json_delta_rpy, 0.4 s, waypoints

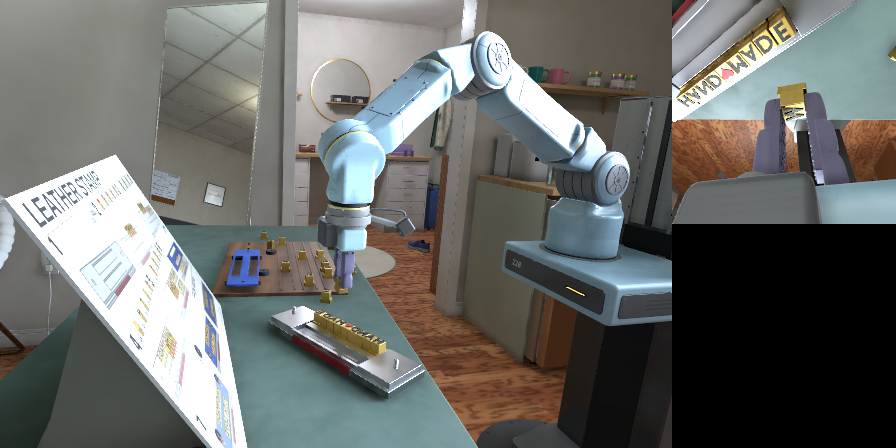R 672 177 88, 0 -1 -100, 15 -99 1, 15. Base. Camera 843 780 312, -24 -95 -21, -97 24 4

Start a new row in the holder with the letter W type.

{"arm": {"position": {"x": 2.2, "y": 30.8, "z": 0.0}, "rotation": {"roll": 0.0, "pitch": 0.1, "yaw": 32.7}, "grip": 0.00}, "base": {"forward": 0.0, "left": -0.2, "turn_left": 0.0}}
